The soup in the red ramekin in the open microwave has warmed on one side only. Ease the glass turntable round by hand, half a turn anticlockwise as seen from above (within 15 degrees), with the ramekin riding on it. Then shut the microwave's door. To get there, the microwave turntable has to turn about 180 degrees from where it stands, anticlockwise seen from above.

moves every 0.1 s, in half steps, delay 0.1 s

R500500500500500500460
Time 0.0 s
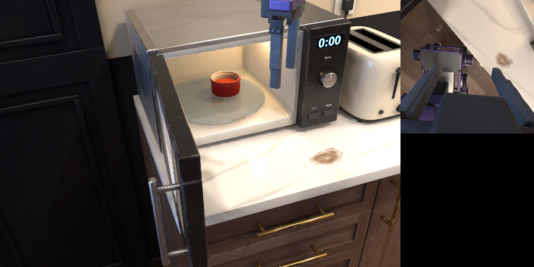C534 R533582410500600499548500588080e585528341

R493510508500500500460
R482524522501502502460
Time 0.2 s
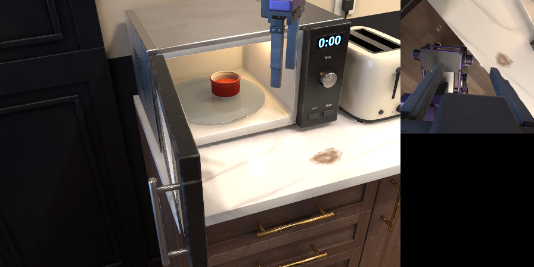C534 R532583410500600500548500588059e585528341

R468540540504504505460
R457552554510506511460
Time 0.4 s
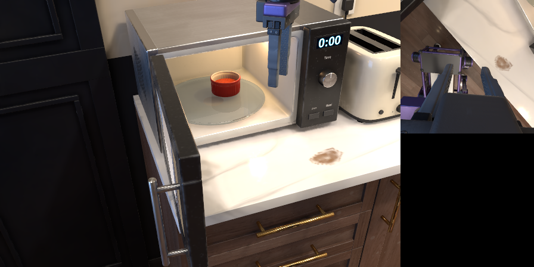C534 R529587415498600501549500587030e582530344

R452558561514510515470
R450558562518516520500
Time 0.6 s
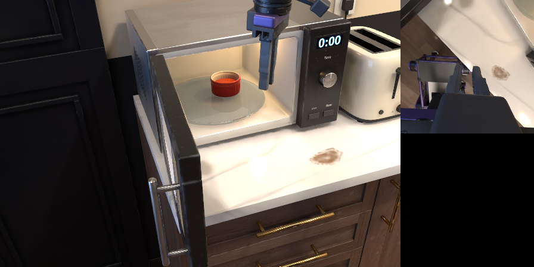C534 R524594421493600506552499585001e580532347

R452554558520516524500
R455548555522516523500
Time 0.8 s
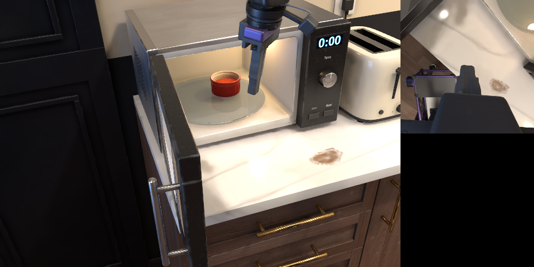C534 R519598426488599512556497583000e579532348

R460546550522518523500
R461544548520516524500
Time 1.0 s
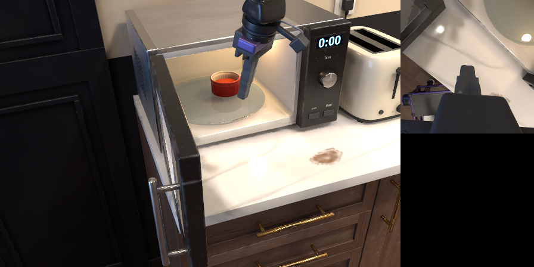C534 R515603432481596520562496579000e578533348

R463542547520516524500
R463542547522516523500
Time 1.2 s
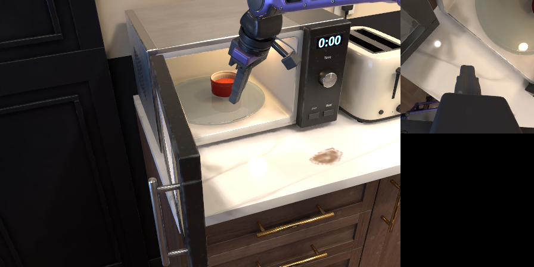C534 R511608438474592529567496574000e577533349

R461542548522516523500
R462544549520516524500
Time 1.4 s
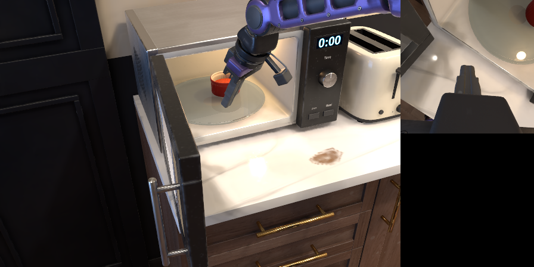C534 R506613443469587538572496570000e576534350

R458544556520516524500
R453542564521516521500
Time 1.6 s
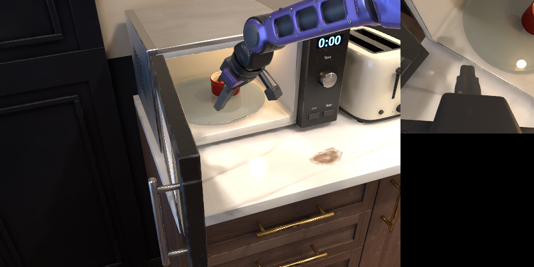C534 R502618448464581546576497565000e573535351

R449540573518514518500
R447536579514512515500
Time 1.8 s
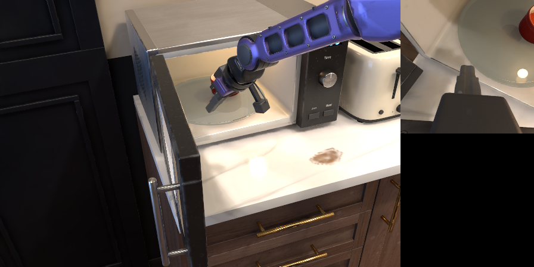C534 R497623456461575554580498560000e569539355

R451536579509508509500
R454538571
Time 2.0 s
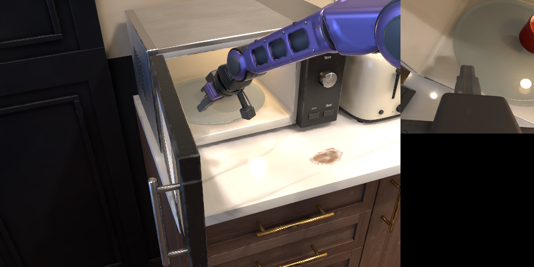C534 R490628467460570559583500556000e560548362

R469538555501500502500
R479538535
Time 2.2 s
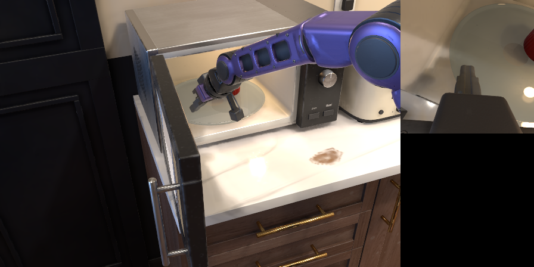C534 R487631472460570559583500556000e558552366

R488530517
R495524507
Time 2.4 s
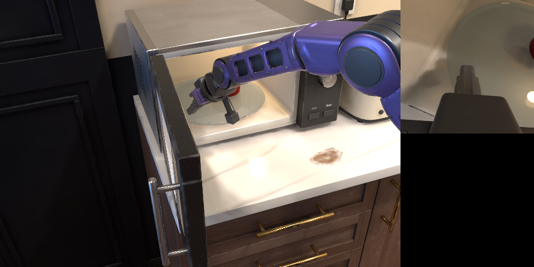C534 R485635475460570559583500556000e556557370

R499514503
hold
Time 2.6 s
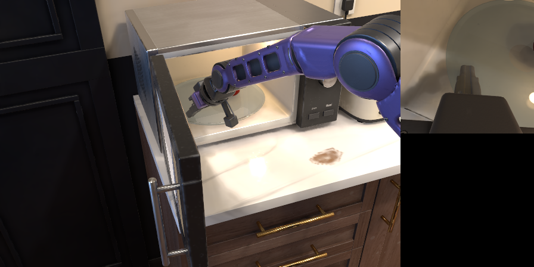C534 R484637476459569559583500556000e555559371

hold
R509506496499502498500
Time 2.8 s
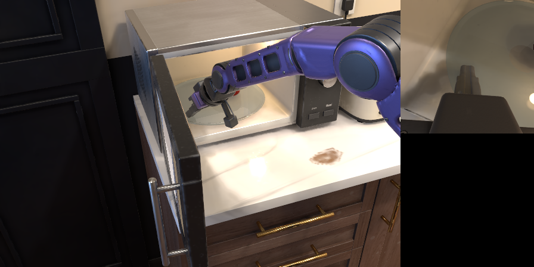C534 R484637476459569560583500556000e555559371

R519506489499504498500
R531506485499506498500
